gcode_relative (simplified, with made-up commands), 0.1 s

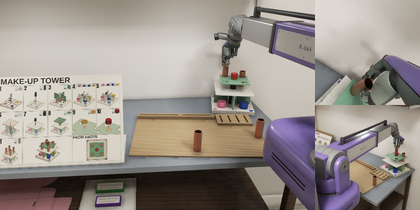R 836 20 202, 2 -2 -100, 98 -17 2, 20, tips 14 30 122, 23 64 123, 6 65 123, -8 28 65, -17 31 57. Base. Camera -376 524 538, 91 -13 -39, -14 -99 -1

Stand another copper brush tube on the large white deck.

G91 G1 X0.4 Y-0.1 Z-2.8 A0.0 B0.0 C0.0 S4.6
